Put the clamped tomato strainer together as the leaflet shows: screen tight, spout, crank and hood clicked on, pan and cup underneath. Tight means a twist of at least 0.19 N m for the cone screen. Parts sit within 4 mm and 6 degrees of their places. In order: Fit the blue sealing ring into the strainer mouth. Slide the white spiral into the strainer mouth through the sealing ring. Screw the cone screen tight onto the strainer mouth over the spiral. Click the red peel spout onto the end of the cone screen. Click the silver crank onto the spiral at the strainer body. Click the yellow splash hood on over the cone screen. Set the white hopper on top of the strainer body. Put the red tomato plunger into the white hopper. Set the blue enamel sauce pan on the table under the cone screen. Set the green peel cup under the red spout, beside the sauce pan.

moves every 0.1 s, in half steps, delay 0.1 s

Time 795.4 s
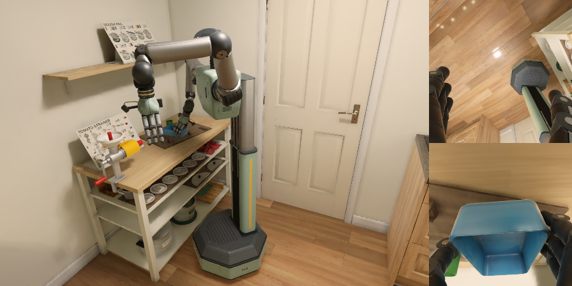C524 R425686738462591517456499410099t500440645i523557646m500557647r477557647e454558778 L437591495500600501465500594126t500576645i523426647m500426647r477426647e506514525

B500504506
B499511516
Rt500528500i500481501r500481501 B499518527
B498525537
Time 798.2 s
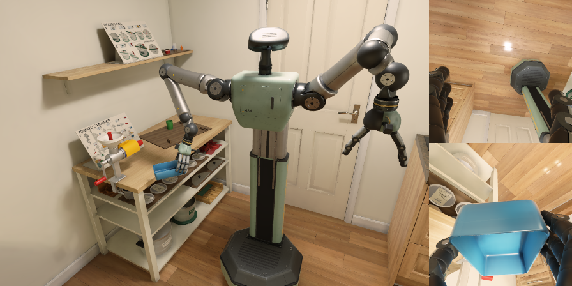C524 R439685598461591485533499406099t500440645i523557647m500557647r477557647e431558646 L620591435500600501409500541126t500576645i523426647m500426647r477426647e647514505

R501498502
hold
R495498504500504500500
R480498510500516500500
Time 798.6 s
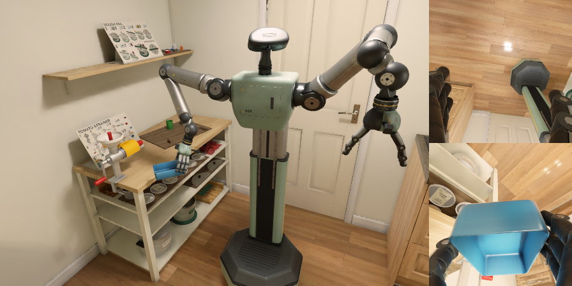C524 R438686598461591486532499405099t500440645i523557647m500557647r477557647e432558646 L620591435500600501409500541126t500576645i523426647m500426647r477426647e648514505

R461498515498530501500
R441498520498542501500
R426498524500552500500
R418496527501558502500
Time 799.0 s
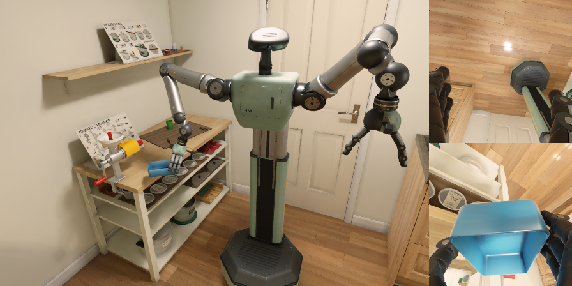C524 R426686602459591497503498400099t500440645i523557647m500557647r477557647e432556646 L620591435500600501409500541126t500576645i523426647m500426647r477426647e648514505

R419496529501558502500
R421496528500556500500
R431496526500552500500
R450496519501540502500
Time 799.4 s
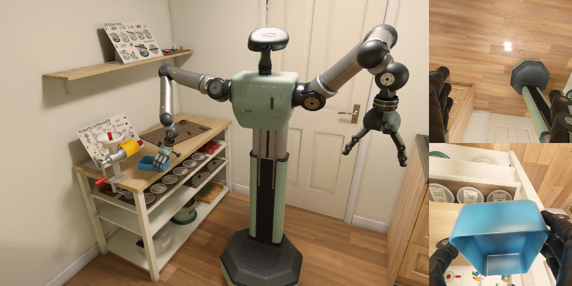C524 R408685608462591514461498408099t500440645i523557647m500557647r477557647e430559645 L620591435500600501409500541126t500576645i523426647m500426647r477426647e648514505

R468496512501524502500
R487496505
hold
hold
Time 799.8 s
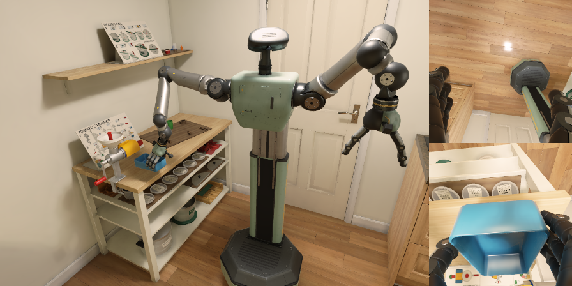C524 R404685610463591519451498413099t500440645i523557647m500557647r477557647e430561644 L620591435500600501409500541126t500576645i523426647m500426647r477426647e648514506

hold
hold
hold
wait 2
R498514505503500501500
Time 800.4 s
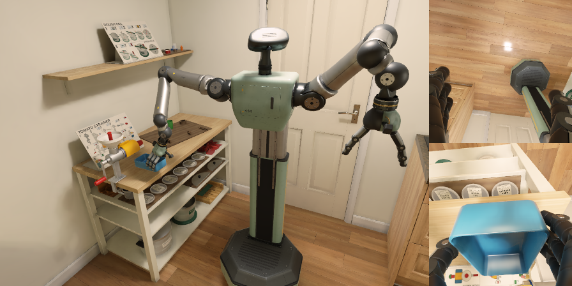C524 R404685610463591518452498413099t500440645i523557647m500557647r477557647e430561644 L620591435500600501409500541126t500576645i523426647m500426647r477426647e648514506

R489530511503500503500
R473538519
R456536530501500504500
R447526535
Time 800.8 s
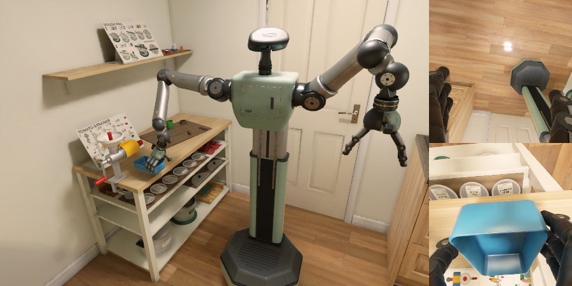C524 R398693614462590520451499413099t500440645i523557647m500557647r477557647e428565642 L620591435500600501409500541126t500576645i523426647m500426647r477426647e648514506

R443516537
R442510537501498502500
R443508535
R442508533
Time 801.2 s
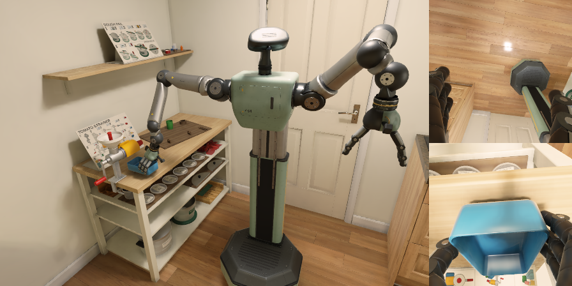C524 R385697621462590520452499412099t500440645i523557647m500557647r477557647e428566642 L620591435500600501409500541126t500576645i523426647m500426647r477426647e648514506

R443508535
R443508535
R445508534
R455506528
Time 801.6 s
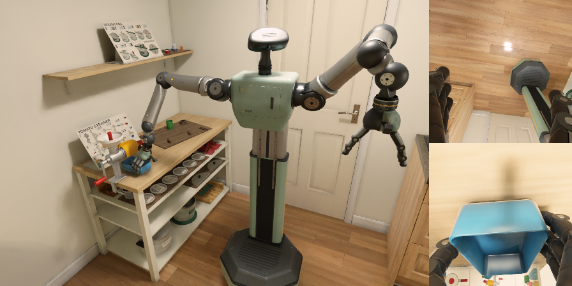C524 R371700629462590520452499412099t500440645i523557647m500557647r477557647e427569641 L620591435500600501409500541126t500576645i523426647m500426647r477426647e648514506

R470502518
R486498509
hold
hold
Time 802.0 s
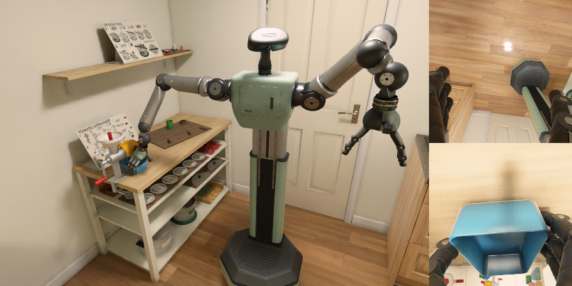C524 R367701631462590520452499412099t500440645i523557647m500557647r477557647e426571640 L620591435500600501409500541126t500576645i523426647m500426647r477426647e648514505

hold
hold
R501496502
R501498502
R503500501501502502500
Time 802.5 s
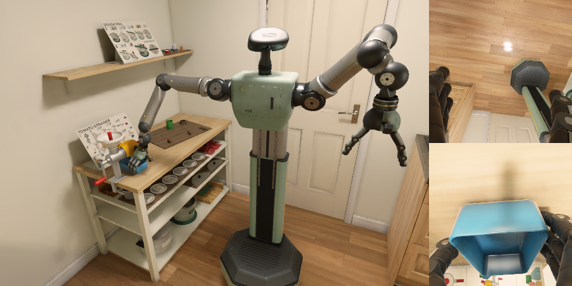C524 R367701631461590520452499412099t500440645i523557647m500557647r477557647e426571640 L620591435500600501409500541126t500576645i523426647m500426647r477426647e648514505

R503502501
R502502499
R502502499
R503502501t500527500i500480501m500484500r500480500
